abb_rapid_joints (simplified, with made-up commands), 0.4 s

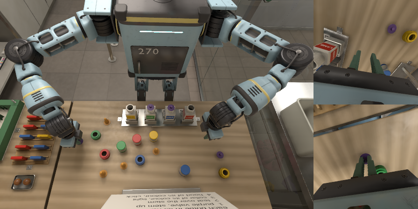R joints 89 64 -103 97 -98 69 -54, 430 -398 38, 0 -1 -100, -100 0 0, 11. L joints 111 43 -117 108 93 -70 -19, 425 215 122, 0 0 -100, 99 14 0, 30. Torso joints 513. Base. Camera 678 -50 863, -48 5 -88, 2 100 4
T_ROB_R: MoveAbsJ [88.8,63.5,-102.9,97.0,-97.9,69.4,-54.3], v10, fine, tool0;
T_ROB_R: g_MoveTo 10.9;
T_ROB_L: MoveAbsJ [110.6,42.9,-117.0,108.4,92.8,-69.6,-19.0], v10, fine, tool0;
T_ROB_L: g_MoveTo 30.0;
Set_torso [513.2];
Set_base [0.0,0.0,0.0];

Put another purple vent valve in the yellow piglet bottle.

T_ROB_R: MoveAbsJ [92.2,63.9,-100.8,111.0,-99.0,76.1,-41.2], v300, fine, tool0;
T_ROB_R: g_MoveTo 8.0;
T_ROB_L: MoveAbsJ [105.0,45.1,-117.0,93.8,93.4,-67.7,-27.0], v300, fine, tool0;
